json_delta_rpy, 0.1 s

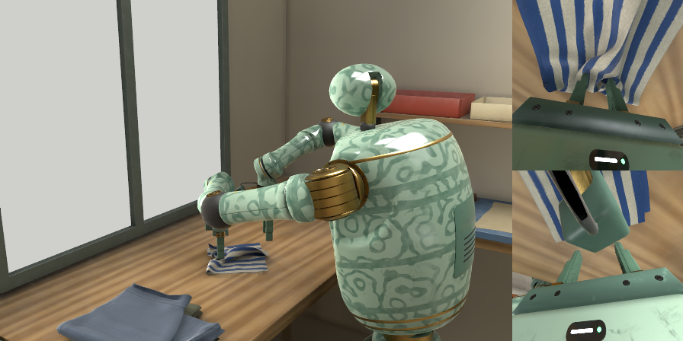R 474 -89 83, 1 0 -100, 63 -78 0, 60. L 585 6 29, -1 1 -100, -61 79 1, 33. Base. Camera -349 1257 685, 52 -82 -25, -84 -54 -1

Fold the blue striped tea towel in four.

{"left": {"position": {"x": 0.2, "y": 0.3, "z": 10.5}}}
